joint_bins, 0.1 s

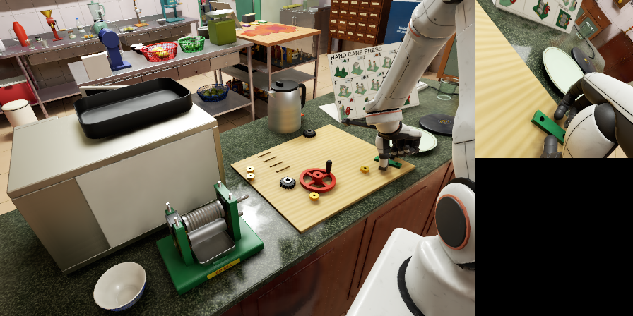R joints 54 30 121 -98 33 109, 304 -503 10, -14 -3 -99, -3 -100 4, 18, tips 24 39 154, 24 95 156, 9 62 106, -14 57 94, -30 56 85. Torso joints 507. Base. Camera 124 412 626, 58 -59 -56, -75 -66 -9

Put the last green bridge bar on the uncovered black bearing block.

128 128 128 128 128 128 30 128 129 128 128 127 128 128 128 128 128 128 128 128 128 128 128 128 128 128
